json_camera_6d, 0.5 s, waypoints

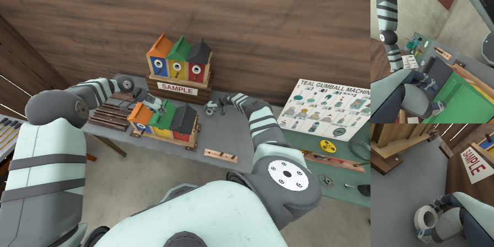R 182 -87 921, -1 53 85, -87 -42 25, 45, tips 12 12 105, 18 70 106, 3 70 106, -9 34 64. L -139 -56 632, 5 38 93, -97 -22 14, 24, tips 12 -21 104, 20 -57 105, 6 -58 105, -9 -34 55. Base. Camera 1518, 0 -53 -85
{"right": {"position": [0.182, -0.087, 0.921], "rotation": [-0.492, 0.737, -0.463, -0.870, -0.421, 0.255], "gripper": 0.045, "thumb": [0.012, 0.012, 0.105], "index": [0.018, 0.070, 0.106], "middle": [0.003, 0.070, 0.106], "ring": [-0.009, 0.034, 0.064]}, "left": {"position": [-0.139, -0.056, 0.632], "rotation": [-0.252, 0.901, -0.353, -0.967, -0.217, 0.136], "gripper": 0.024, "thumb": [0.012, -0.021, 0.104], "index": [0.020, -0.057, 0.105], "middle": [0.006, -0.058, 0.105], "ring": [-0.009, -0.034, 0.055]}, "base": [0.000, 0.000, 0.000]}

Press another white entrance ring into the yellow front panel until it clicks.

{"right": {"position": [0.182, -0.087, 0.921], "rotation": [-0.492, 0.737, -0.463, -0.870, -0.421, 0.255], "gripper": 0.030, "thumb": [0.012, 0.034, 0.102], "index": [0.018, 0.060, 0.106], "middle": [0.003, 0.060, 0.105], "ring": [-0.009, 0.032, 0.069]}, "left": {"position": [-0.139, -0.056, 0.632], "rotation": [-0.251, 0.901, -0.352, -0.967, -0.216, 0.137], "gripper": 0.024, "thumb": [0.012, -0.022, 0.105], "index": [0.020, -0.057, 0.105], "middle": [0.006, -0.058, 0.105], "ring": [-0.008, -0.034, 0.055]}, "base": [0.000, 0.000, 0.000]}
